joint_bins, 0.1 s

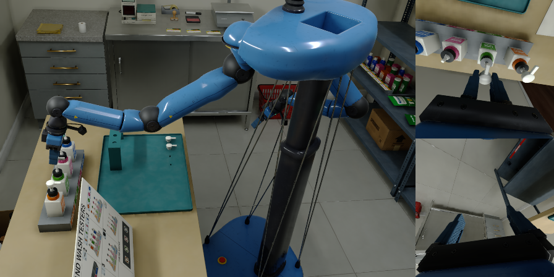R joints -5 -60 143 -3 -52 6, 211 -215 78, 52 0 -85, 0 100 0, 94. L joints 53 51 57 1 -97 -4, 481 745 208, 13 15 -98, -75 66 0, 27. Torso joints 743. Base. Camera -662 1274 1160, 51 -63 -58, -74 -66 7

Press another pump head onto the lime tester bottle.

127 128 128 127 128 129 255 128 127 128 128 128 128 1 128 128 128 128
